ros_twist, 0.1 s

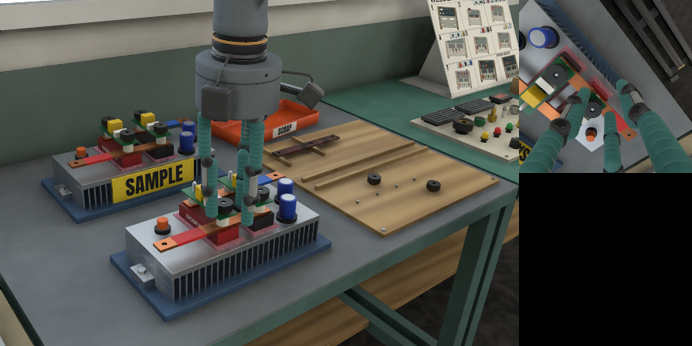R 442 -362 125, 0 0 -100, -3 100 0, 41. Camera 828 138 494, -58 -68 -45, -78 63 6

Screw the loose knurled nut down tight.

twist: {linear: {x: -0.006, y: -0.046, z: -0.003}, angular: {x: -0.02, y: -0.03, z: 0.09}}
gripper: {position: 0.041}
